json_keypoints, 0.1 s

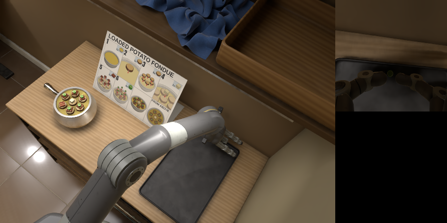R 828 87 823, 34 2 -94, 34 -93 10, 15, tips 0 -20 158, 30 122 159, 0 18 160, -30 124 157. Base. Camera 285 -141 1923, 36 35 -87, 79 -61 8
{"arm": {"points": [787.5, 84.4, 936.1, 821.9, 102.9, 821.3, 833.7, 70.5, 824.8], "thumb": [0.0, -20.0, 157.8], "index": [30.3, 122.1, 159.4], "middle": [0.0, 18.0, 160.0], "ring": [-30.3, 124.4, 157.3]}, "base": [0.0, 0.0, 0.000]}

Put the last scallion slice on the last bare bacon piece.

{"arm": {"points": [787.3, 84.6, 928.4, 821.8, 103.4, 813.6, 833.9, 70.3, 817.3], "thumb": [0.0, -19.5, 157.9], "index": [30.3, 125.1, 156.5], "middle": [0.0, 17.9, 159.9], "ring": [-30.3, 123.9, 157.9]}, "base": [0.1, 0.0, 0.000]}
